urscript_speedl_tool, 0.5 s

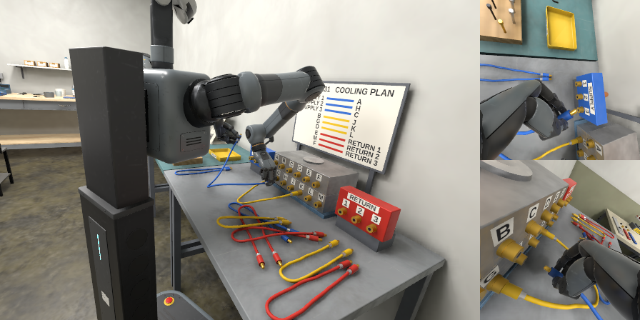R 154 391 961, 7 99 14, 43 9 -90, 9, tips 18 36 122, 25 63 124, 6 61 124, -14 43 57. L 3 249 1142, 89 43 -16, 28 -79 -55, 9, tips 16 -32 123, 24 -57 126, 6 -57 124, -13 -42 57. Base. Camera 1279, 2 30 95, 100 -8 0

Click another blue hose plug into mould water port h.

speedl(in_tool([-0.001, 0.003, 0.031, -0.01, -0.02, 0.01]), a=5) # right
rq_move(255) # right
set_thumb([0.000, 0.000, 0.000]) # right
set_index([0.000, 0.000, 0.000]) # right
set_middle([0.000, 0.000, 0.000]) # right
set_ring([0.000, 0.000, 0.000]) # right
speedl(in_tool([-0.124, -0.030, 0.169, 0.24, -0.18, 0.02]), a=5) # left
rq_move(255) # left
set_thumb([0.000, 0.000, 0.000]) # left
set_index([0.000, 0.000, 0.000]) # left
set_middle([0.000, 0.000, 0.000]) # left
set_ring([0.000, 0.000, 0.000]) # left
set_base([0.000, 0.000, 0.000])
